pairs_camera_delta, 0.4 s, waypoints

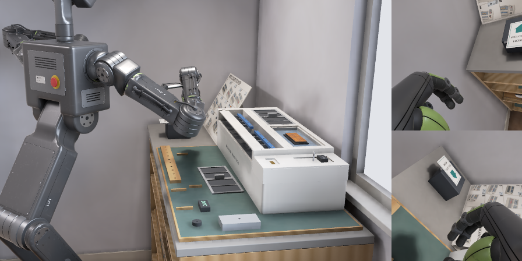R -17 -61 1994, 22 90 38, -19 -34 92, 22, tips 15 28 125, 24 65 125, 7 65 125, -10 40 66, -21 39 60. L -429 -208 2248, -1 96 27, -61 21 -76, 47, tips 15 -16 125, 24 -78 126, 6 -78 126, -10 -40 66, -21 -39 59. Base. Camera 639, 1 -97 -26

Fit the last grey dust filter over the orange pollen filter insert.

R: position x=-6 y=+9 z=-16 rotation rx=-2.9 ry=-3.1 rz=+1.3 grip=-1 thumb thumb_x=+0 thumb_y=+1 thumb_z=+0 middle middle_x=+0 middle_y=+0 middle_z=+0 ring ring_x=+0 ring_y=+0 ring_z=+0 little little_x=-1 little_y=+1 little_z=-1 | L: position x=+1 y=+1 z=+0 rotation rx=+0.0 ry=+0.0 rz=+0.0 grip=-1 thumb thumb_x=+0 thumb_y=+0 thumb_z=+0 index index_x=+0 index_y=-1 index_z=+0 middle middle_x=+0 middle_y=-1 middle_z=+0 ring ring_x=+1 ring_y=+1 ring_z=-1 little little_x=+0 little_y=+0 little_z=+0 | base forward=+0 left=+0 turn_left=+0.0
